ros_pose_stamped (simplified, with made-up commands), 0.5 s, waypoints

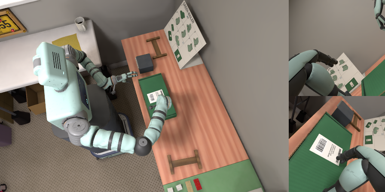R 491 -107 992, -4 -18 -98, 27 94 -18, 81, tips 13 -8 104, 18 86 105, 4 88 106. L 363 132 998, 79 2 -62, -62 -2 -79, 81, tips 13 10 103, 18 -85 105, 4 -90 105. Base. Camera 322 -528 2202, 6 39 -92, 96 -28 -5
right_pose: {position: {x: 0.4905, y: -0.1073, z: 0.9922}, orientation: {x: -0.140, y: -0.986, z: 0.092, w: 0.006}}
right_gripper: {position: 0.0806}
right_thumb: {thumb_x: 0.0130, thumb_y: -0.0083, thumb_z: 0.1038}
right_index: {index_x: 0.0177, index_y: 0.0863, index_z: 0.1052}
right_middle: {middle_x: 0.0037, middle_y: 0.0880, middle_z: 0.1058}
left_pose: {position: {x: 0.3631, y: 0.1323, z: 0.9975}, orientation: {x: -0.644, y: 0.627, z: -0.307, w: 0.312}}
left_gripper: {position: 0.0806}
left_thumb: {thumb_x: 0.0126, thumb_y: 0.0097, thumb_z: 0.1033}
left_index: {index_x: 0.0178, index_y: -0.0853, index_z: 0.1054}
left_middle: {middle_x: 0.0036, middle_y: -0.0897, middle_z: 0.1052}
base: {forward: 0.0000, left: 0.0000, turn_left: 0.000}

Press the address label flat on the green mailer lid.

right_pose: {position: {x: 0.4456, y: -0.2094, z: 0.9984}, orientation: {x: -0.229, y: -0.972, z: 0.058, w: 0.013}}
right_thumb: {thumb_x: 0.0132, thumb_y: -0.0102, thumb_z: 0.1033}
right_index: {index_x: 0.0177, index_y: 0.0890, index_z: 0.1045}
right_middle: {middle_x: 0.0037, middle_y: 0.0899, middle_z: 0.1056}
left_pose: {position: {x: 0.3638, y: 0.1321, z: 0.9974}, orientation: {x: -0.644, y: 0.628, z: -0.306, w: 0.312}}
left_thumb: {thumb_x: 0.0126, thumb_y: 0.0103, thumb_z: 0.1030}
left_index: {index_x: 0.0180, index_y: -0.0887, index_z: 0.1038}
left_middle: {middle_x: 0.0039, middle_y: -0.0898, middle_z: 0.1055}
base: {forward: 0.0001, left: 0.0000, turn_left: 0.000}
